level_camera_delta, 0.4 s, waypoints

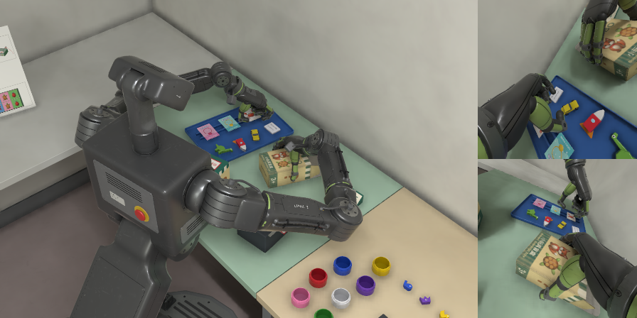R 120 1348 1392, -28 96 0, -37 -11 92, 96, tips 17 -18 119, 21 112 121, 4 112 123, -13 112 118, -28 110 98. L 30 1323 1570, 0 100 0, -99 0 -12, 25, tips 16 -19 106, 17 -74 108, 6 -43 74, -10 -40 66, -22 -39 60. Base. Camera 1396, -1 69 72, 100 2 0

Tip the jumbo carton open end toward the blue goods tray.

R500500500500500500495t497503502i500496502m500482503r500484503l500489506 L500500500500500500499t500500500i500501499m500500500r500500500l500500500 B500500500
